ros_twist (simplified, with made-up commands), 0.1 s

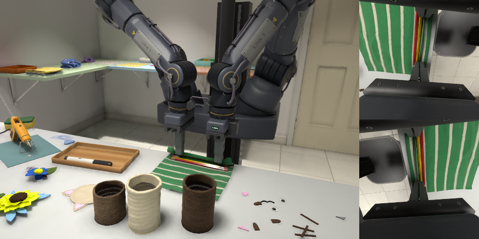R 394 -21 771, 0 0 -100, 100 -2 0, 2. L 397 98 771, 0 0 -100, -100 2 0, 2. Base. Camera 1059 250 1105, -88 -36 -32, -38 92 1

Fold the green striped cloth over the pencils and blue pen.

right_twist: {linear: {x: 0.037, y: 0.003, z: -0.021}, angular: {x: 0.00, y: 0.03, z: 0.01}}
right_gripper: {position: 0.017}
left_twist: {linear: {x: 0.025, y: -0.001, z: -0.020}, angular: {x: 0.00, y: 0.00, z: 0.00}}
left_gripper: {position: 0.012}
cmd_vel: {linear: {x: 0.000, y: 0.000}, angular: {z: 0.00}}
